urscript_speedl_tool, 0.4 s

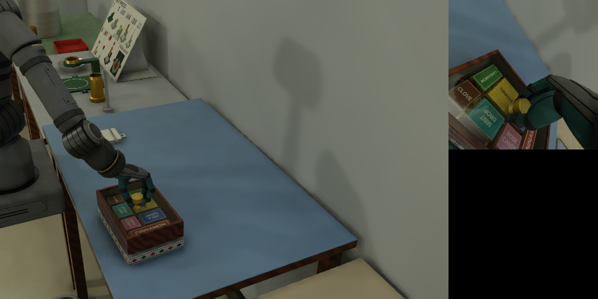R -179 685 934, 5 100 -9, 86 0 52, 13, tips 14 25 104, 20 52 105, 5 51 105. Base. Camera 771, 2 50 87, 100 -3 0

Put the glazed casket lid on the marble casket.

speedl(in_tool([0.002, 0.001, 0.014, 0.00, 0.01, 0.00]), a=5)
rq_move(255)
set_thumb([0.000, 0.000, 0.000])
set_index([0.000, 0.000, 0.000])
set_middle([0.000, 0.000, 0.000])
set_base([0.000, 0.000, 0.000])
